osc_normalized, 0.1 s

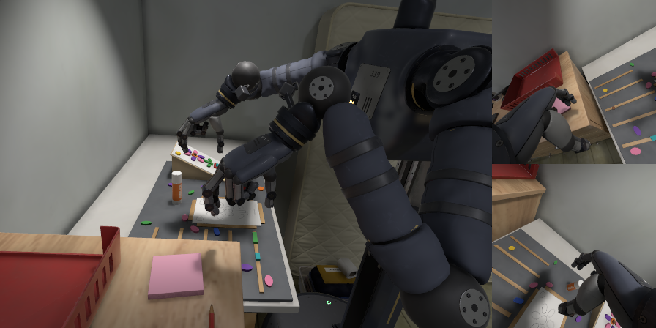R 493 -100 248, 0 0 -100, 100 -2 0, 78, tips 15 0 124, 24 90 125, 6 94 125, -10 40 67, -22 39 60. L 430 222 273, -5 -9 -99, -100 -5 5, 78, tips 15 1 124, 24 -90 125, 6 -94 125, -10 -40 66, -21 -39 59. Base. Camera 509 637 531, -17 -90 -40, -98 15 9

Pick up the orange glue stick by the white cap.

[0.042, -0.054, -0.043, 0.000, 0.001, -0.027, -0.18, 0.000, 0.025, 0.001, -0.001, -0.008, -0.001, 0.000, -0.024, 0.000, 0.000, 0.000, 0.000, 0.000, 0.000, 0.000, 0.018, -0.012, 0.020, -0.084, 0.051, 0.047, -0.16, 0.000, -0.026, 0.000, -0.001, 0.008, -0.001, 0.000, 0.024, 0.000, 0.000, 0.000, 0.000, 0.000, 0.000, 0.000, 0.000, 0.000, 0.000]
